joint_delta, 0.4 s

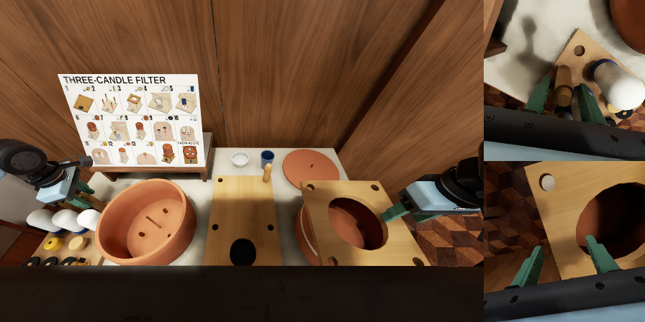R joints 104 90 -79 138 -90 91 -132, 314 -378 181, 0 0 -100, 1 100 0, 65. L joints 101 83 -93 103 85 -74 -47, 412 500 75, 1 -1 -100, -93 -38 0, 42. Torso joints 431. Base. Head 0 51. Camera 177 0 556, 63 0 -78, 0 -100 0

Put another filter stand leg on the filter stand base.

L501500501500501498500470 B500500500
